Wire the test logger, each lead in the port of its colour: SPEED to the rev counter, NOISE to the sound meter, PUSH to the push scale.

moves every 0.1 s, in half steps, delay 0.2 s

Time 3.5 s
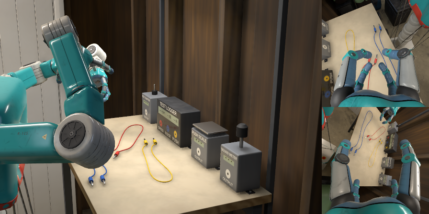C516 R446557542510561578598481501126t500427623i572500623m500572623r428500623e461572450 L440601647513569429426459447035t500529621i520500620m500480620r480500620e365587695

L519572489503518510500t500504502
L516572488504516507500
L514572488504514507500
L511570487503512505500
L508568486502508503500
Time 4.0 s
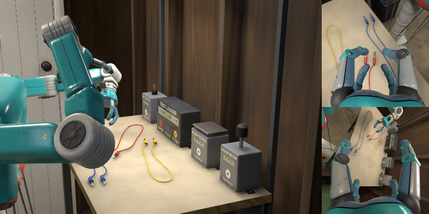C516 R446557542510561578598481502126t500427623i572500623m500572623r428500623e461572450 L445624644492571430421453461045t500529623i529500623m500471623r471500623e379600691

L505560488
L503548489
L501534490
L498520492
L497510495
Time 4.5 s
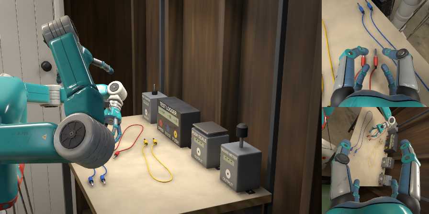C516 R446557542510561578598481502126t500427623i572500623m500572623r428500623e461572450 L447641641487572432421451464046t500530623i529500623m500470623r471500623e383609688

hold
hold
hold
hold
L498496501
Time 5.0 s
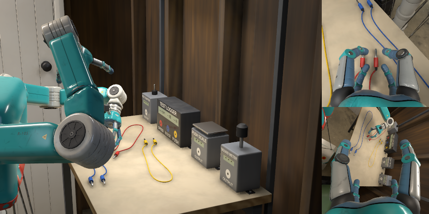C516 R446557542510561578598481502126t500427623i572500623m500572623r428500623e461572450 L447643640487572432421451464046t500530623i529500623m500470623r471500623e383610687

L498494501
hold
hold
hold
L498504501t500495500i496500500m500504500r504500500
L497512502501498502500
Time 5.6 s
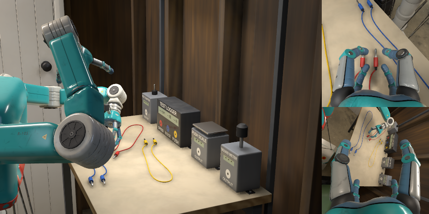C516 R446557542510561578598481502126t500427623i572500623m500572623r428500623e461572450 L447643640487572432421451464046t500530623i529500623m500470623r471500623e383610687

L497520502t500495500i496500500m500504500r504500500
L498524504500498500500t500496500i496500500m500504500r504500500
L498524501t500497500i496500500m500504500r504500500
L497520499t500493498i491500497m500509497r509500497
L497514499t500497500i498500500m500502500r502500500
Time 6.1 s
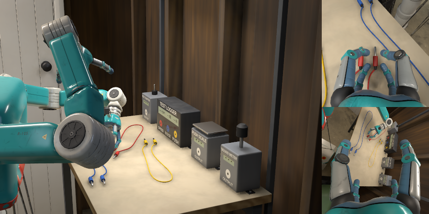C516 R446557542510561578598481502126t500427623i572500623m500572623r428500623e461572450 L447647641487572432421451463036t500524623i525500623m500475623r475500623e382612687

L500508500t500496501i497500501m500503501r503500501
L500504500t500497501i498500502m500502502r502500502
L500502500t500495500m500503501r503500501
Lt500494500i495500500m500505500r505500500
Lt500495500i494500500m500499500r499500500
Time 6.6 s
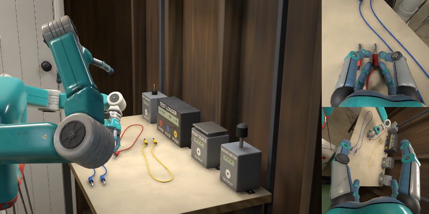C516 R446557542510561578598481502126t500427623i572500623m500572623r428500623e461572450 L447651641487572432421451463024t500518623i520500623m500481623r481500623e382614686

Lt500495500i494500500m500499500r499500500
Lt500495500i494500500
L497500499t500495500i494500499
Lt500495499i494500499
Lt500495499i494500499
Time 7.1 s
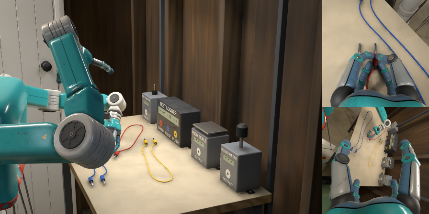C516 R446557542510561578598481502126t500427623i572500623m500572623r428500623e461572450 L447652641487572432421451463014t500510623i513500624m500483623r483500623e382614686

Lt500496500i495500500
Lt500500499i494500500
Lt500494496i490500494m500509496r508500496
Lt500482487i474500480m500525485r525500485
Lt500473477i464500463m500536471r536500471
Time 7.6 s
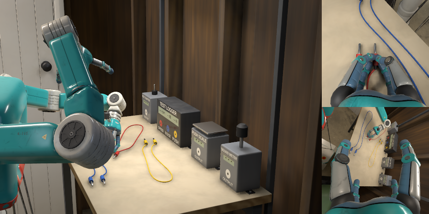C516 R446557542510561578598481502126t500427623i572500623m500572623r428500623e461572450 L447651641488572432421451463010t500506624i508500625m500482623r482500623e382614686

Lt500472476i463500460m500537469r537500468
Li463500461r536500469
Lt500475478
L500500500
L500496500
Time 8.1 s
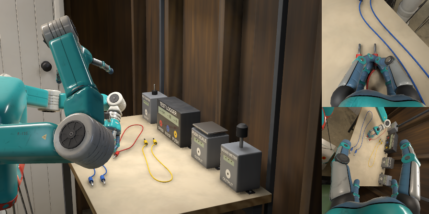C516 R446557542510561578598481502126t500427623i572500623m500572623r428500623e461572450 L447651641487572431421451463003t500502621i506500623m500485622r486500621e382614686

L498490501
L498482501m500536469r535500470
L499476498t500481485i469500472m500530478r529500479
L499472498t500483487i471500475m500527481r526500482
L498476501
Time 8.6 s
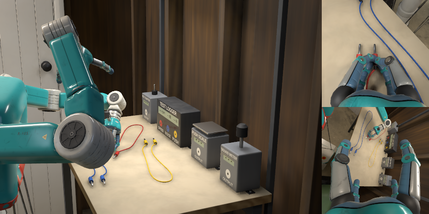C516 R446557542510561578598481502126t500427623i572500623m500572623r428500623e461572450 L447650641487572432422451463003t500502620i506500623m500485622r486500621e382613687

L498488501
hold
hold
L499488503500496500500
L500478504500490500500e489486509
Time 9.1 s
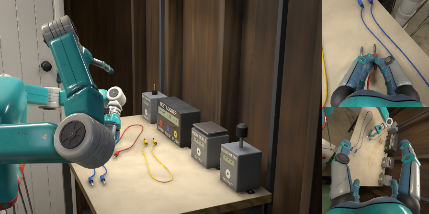C516 R446557542510561578598481502126t500427623i572500623m500572623r428500623e461572450 L447646641487572432421451463003t500502620i506500623m500485622r486500621e382611687

L501474511500480500500e480480514
L504474516498472501500e471480514
L507476521497468499500
L509478525499466498500
L509482527500464500500
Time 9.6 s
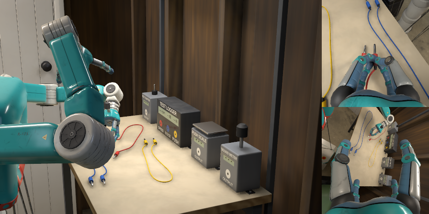C516 R446557542510561578598481502126t500427623i572500623m500572623r428500623e461572450 L448641643497572430428450452003t500502620i506500623m500485622r486500621e378608690

L510486529498462501500
L510488529497462499500
L510488529499464498500
L512490530499464498500r526499482
L512492530500464500500m501528481r526499482
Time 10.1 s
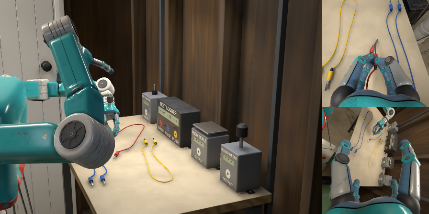C516 R446557542510561578598481502126t500427623i572500623m500572623r428500623e461572450 L451637650521571432448450431003t500502620i506500623m500485622r486500621e368603693

L512492530500464500500m501528481r526499482
L513492532499464498500m501528481r526499482
L513494532499464498500r526499482
L513496532499464498500r526499482
L515496531499464498500r526499482
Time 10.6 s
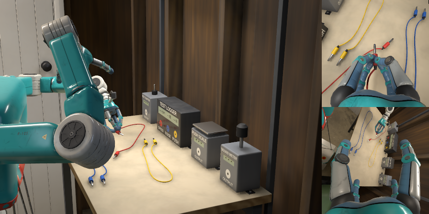C516 R446557542510561578598481502126t500427623i572500623m500572623r428500623e461572450 L456635659543570443474449418003t500502620i506500623m500485622r486500621e360598694

L515496531500462500500m501528480r526499482
L516498532500462500500m501528480r526499482
L516498532499464498500m501528480r526499482
L516498532499464498500m501528480r526499482
L518498531500462500500m501528480r526499482
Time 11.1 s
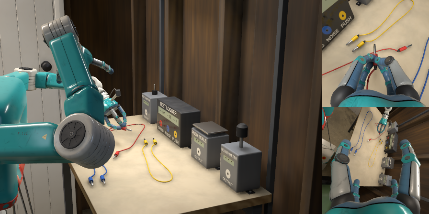C516 R446557542510561578598481502126t500427623i572500623m500572623r428500623e461572450 L460635667560569459500449414003t500502620i506500623m500485622r486500621e356591695

L519500533502462499500m501528480r526499482
L519500533502464499500m501528480r526499482
L520502532499464498500m501528480r526499482
L521502534499462498500m501528480r526499482
L521504534500462500500m501528480r526499482
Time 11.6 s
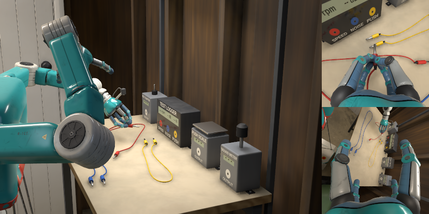C516 R446557542510561578598481502126t500427623i572500623m500572623r428500623e461572450 L466635678571568484531449420003t500502620i506500623m500485622r486500621e357587695

L524504535501462497500m501528480r526499482
L525506536501462497500m501528480r526499482
L527506535501462497500m501528480r526499482
L529508532500466500500m501528480r526499482
L530510529500472500500t500482486i470500473m501529478r528499480
